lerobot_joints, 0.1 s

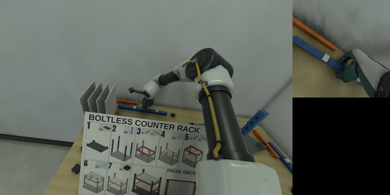R joints -42 134 73 -67 27 -123, 554 -497 18, -10 10 -99, 68 -72 -14, 27, tips 15 26 125, 23 67 126, 7 68 126, -10 40 66, -21 39 60. Torso joints 184. Base. Head -42 28. Camera 160 -66 547, 54 -59 -59, -66 -74 13
{"j1.pos": -42.4, "j2.pos": 133.9, "j3.pos": 73.2, "j4.pos": -67.5, "j5.pos": 27.3, "j6.pos": -122.5, "grip.pos": 28, "thumb_x.pos": 15.2, "thumb_y.pos": 25.9, "thumb_z.pos": 124.6, "index_x.pos": 23.1, "index_y.pos": 67.1, "index_z.pos": 125.7, "middle_x.pos": 6.6, "middle_y.pos": 67.9, "middle_z.pos": 125.6, "ring_x.pos": -9.8, "ring_y.pos": 40.1, "ring_z.pos": 66.4, "little_x.pos": -21.5, "little_y.pos": 38.9, "little_z.pos": 60.1, "t1.pos": 183.9, "forward.pos": 0.0, "left.pos": 0.0, "turn_left.pos": 0.0, "pan.pos": -42.4, "tilt.pos": 27.9}

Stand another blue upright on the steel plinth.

{"j1.pos": -42.7, "j2.pos": 134.0, "j3.pos": 73.2, "j4.pos": -67.4, "j5.pos": 27.1, "j6.pos": -122.5, "grip.pos": 28, "thumb_x.pos": 15.3, "thumb_y.pos": 25.6, "thumb_z.pos": 124.7, "index_x.pos": 24.5, "index_y.pos": 68.7, "index_z.pos": 125.4, "middle_x.pos": 6.6, "middle_y.pos": 68.5, "middle_z.pos": 125.6, "ring_x.pos": -9.9, "ring_y.pos": 40.1, "ring_z.pos": 66.5, "little_x.pos": -21.3, "little_y.pos": 38.9, "little_z.pos": 60.2, "t1.pos": 183.7, "forward.pos": 0.0, "left.pos": 0.0, "turn_left.pos": 0.0, "pan.pos": -42.4, "tilt.pos": 27.9}
